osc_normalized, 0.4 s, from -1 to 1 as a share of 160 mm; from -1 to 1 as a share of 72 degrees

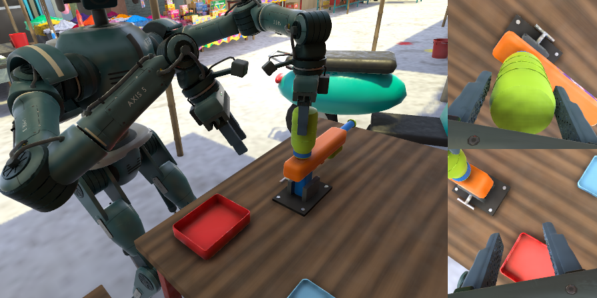R 495 -100 1026, 43 24 -87, 50 -87 1, 46. L 578 66 1011, 0 0 -100, -20 98 0, 69. Base. Camera 752 -552 1313, -48 72 -50, 86 51 -7

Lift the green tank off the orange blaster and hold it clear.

[0.000, 0.000, 0.000, 0.000, 0.000, 0.000, 0.16, 0.000, 0.000, -0.003, 0.001, 0.000, -0.616, -0.25, 0.000, 0.000, 0.000]
